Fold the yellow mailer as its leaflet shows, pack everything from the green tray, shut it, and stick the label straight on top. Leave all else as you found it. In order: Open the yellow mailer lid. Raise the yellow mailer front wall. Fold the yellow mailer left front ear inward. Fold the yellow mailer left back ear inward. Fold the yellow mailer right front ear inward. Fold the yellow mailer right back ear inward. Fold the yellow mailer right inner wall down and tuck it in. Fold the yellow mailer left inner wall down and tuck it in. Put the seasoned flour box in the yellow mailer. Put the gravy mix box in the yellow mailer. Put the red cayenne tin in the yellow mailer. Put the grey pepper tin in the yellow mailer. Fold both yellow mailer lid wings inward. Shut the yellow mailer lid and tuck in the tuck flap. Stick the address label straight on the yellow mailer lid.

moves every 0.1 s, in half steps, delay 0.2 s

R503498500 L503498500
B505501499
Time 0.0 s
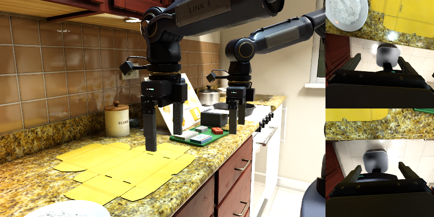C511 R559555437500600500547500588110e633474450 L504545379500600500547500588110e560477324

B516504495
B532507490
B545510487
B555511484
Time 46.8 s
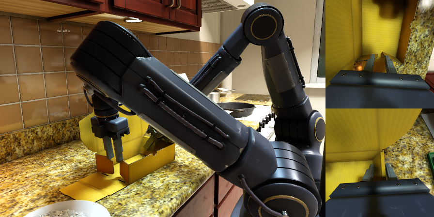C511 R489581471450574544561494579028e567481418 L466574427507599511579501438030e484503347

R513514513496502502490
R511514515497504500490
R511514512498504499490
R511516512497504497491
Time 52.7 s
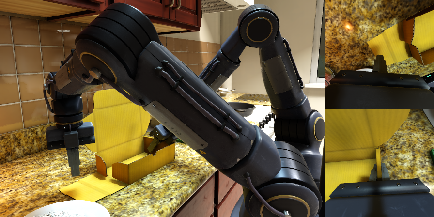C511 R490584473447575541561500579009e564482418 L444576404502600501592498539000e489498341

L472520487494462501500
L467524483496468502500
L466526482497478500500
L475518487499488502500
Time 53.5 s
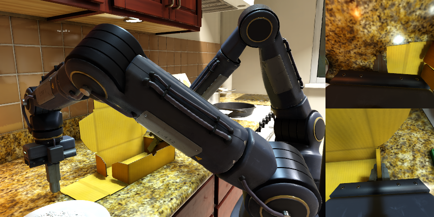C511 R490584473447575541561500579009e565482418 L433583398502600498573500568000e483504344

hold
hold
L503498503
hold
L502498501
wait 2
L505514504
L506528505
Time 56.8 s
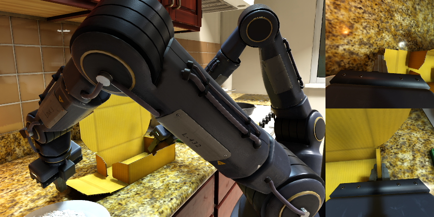C511 R491584473448575541561499579009e564482418 L436583402484586549556467576000e494498322

L515460520525500482500
L518456528521502484500
L521462531517504488500
L518474523511504493500
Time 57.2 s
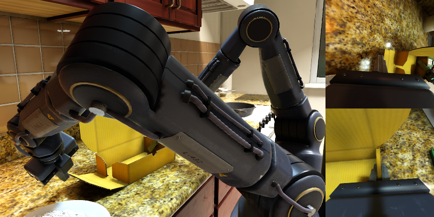C511 R491584473448575541561499579009e564482418 L438576405495576564549446568000e493504315

hold
hold
L502500501
L503502503
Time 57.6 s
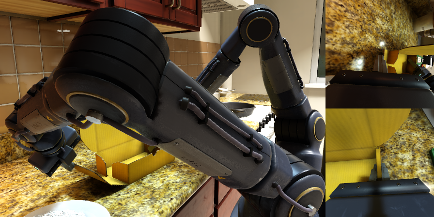C511 R491584473448575541561499579009e564482418 L440571408499572569548440564000e492505314

L511516509
L519532518501500498500
L524540525504500498500
L524536525505500497500
L525516526
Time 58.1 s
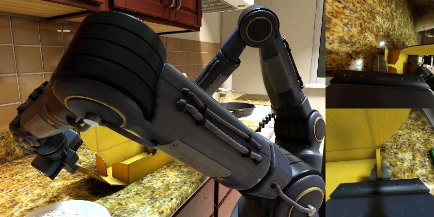C511 R491584473448575541561499579009e564482418 L441575410499572569548439564000e491506314

L522494524
R501506498500500503500 L517476520499500502500
L517472520497500503500
L518470523e508482512
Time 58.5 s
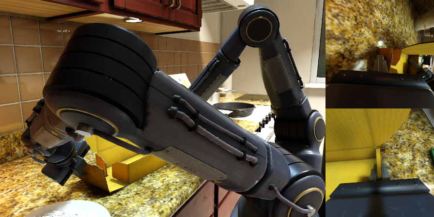C511 R491584473448575541561499579009e564482418 L445578414500570571547437562000e489508315

L518472523e505488509
L513480516
L508490506500500500500
hold
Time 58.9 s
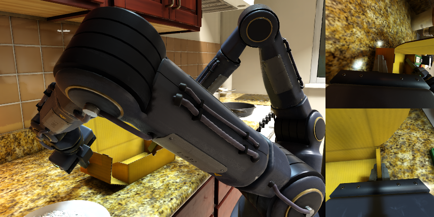C511 R491584473448575541562500579009e564482418 L447573417499571570547438563000e491504317

hold
L508494509
L514488517
L518484523
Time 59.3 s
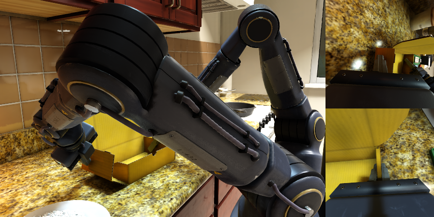C511 R491584473448575541562500579009e564482418 L448572418499571570547438563000e492503317

L518486523
L518490523
L518492523
L513496516
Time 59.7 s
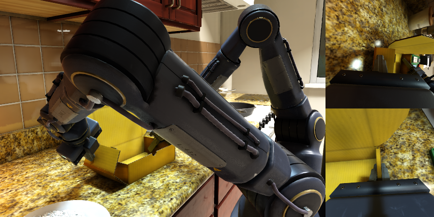C511 R491584473448574541562500579009e564482418 L451570422499571570547438563000e492501319

hold
hold
hold
L501496506500502500512
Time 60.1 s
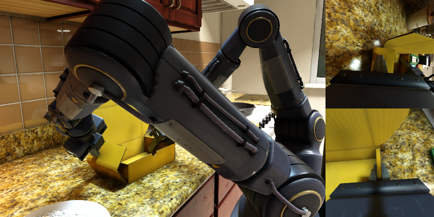C511 R491584473448574541562500579009e564482418 L453569425499571570547438563000e492500321

L501492508500504500526
L503492513
L507494514500502500536
L510498513
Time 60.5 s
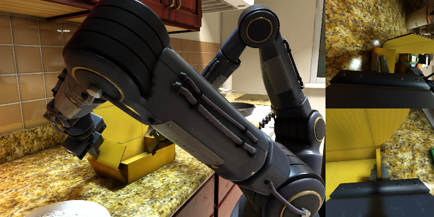C511 R491584473448575541562500578009e564482417 L453568425501571570548438562011e492500321

L513502513499500502521
L516510516496500505500
L517516520490500509500
L521524522480500515500
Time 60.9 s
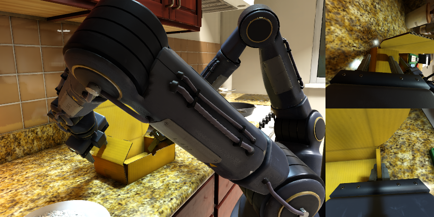C511 R491584473448574541562500579009e564482417 L454568428501572570549439562053e491500323

L521526522473500519497
L514522514476498522500
L506516505483498520500
L504514501489498519494
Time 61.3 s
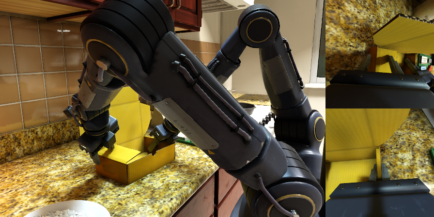C511 R491584473448574541562500579009e564482417 L458573432492580559555454570053e493495332

L504514501489496519493
L504512501489496519500
L503508500489498519497
L500508497489498519500
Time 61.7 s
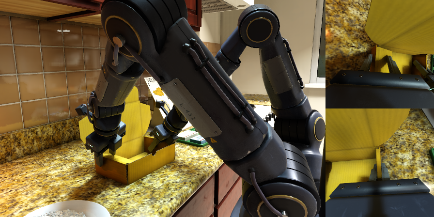C511 R491584473448575541562500579009e564482417 L458576433480583552558467574044e498489340

L500508497487498518500
L501508498489498519500
L501506498489498519500
L503506497489498519500e523488532
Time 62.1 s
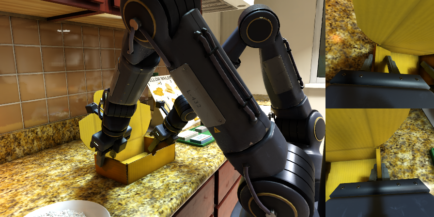C511 R491584473448575541562500579009e564482418 L458577433468583546561481577042e503485346

L503506497489498519500
L501508496491498524500
L499508494494500529500e542482556
L498508496494500526486e537486552
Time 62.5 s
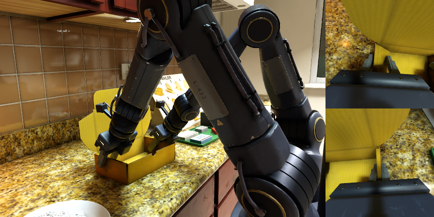C511 R491584473448575541562500579009e564482418 L458578433456580540562494579042e508482353

L497508495493500518500
L496506492494498508471
L493504489499498502500
L496502492505500497490
